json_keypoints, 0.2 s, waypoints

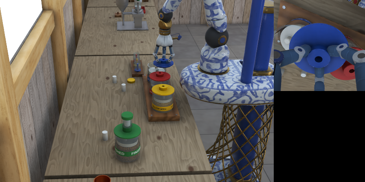R 297 -139 958, 0 0 -100, 14 99 0, 33, tips 0 -25 145, 19 12 144, -22 13 145. Base. Camera 525 1693 1749, -4 -88 -47, -100 4 0
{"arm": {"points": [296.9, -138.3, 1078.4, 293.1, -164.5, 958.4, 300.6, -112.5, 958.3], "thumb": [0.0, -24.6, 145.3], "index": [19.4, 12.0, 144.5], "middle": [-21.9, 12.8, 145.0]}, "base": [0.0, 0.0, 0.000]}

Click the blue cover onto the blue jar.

{"arm": {"points": [295.7, -141.1, 1070.2, 293.1, -161.5, 950.4, 298.3, -123.7, 950.0], "thumb": [0.0, -6.0, 136.8], "index": [-2.1, -1.2, 131.5], "middle": [1.5, -3.7, 131.0]}, "base": [0.0, 0.7, 0.000]}
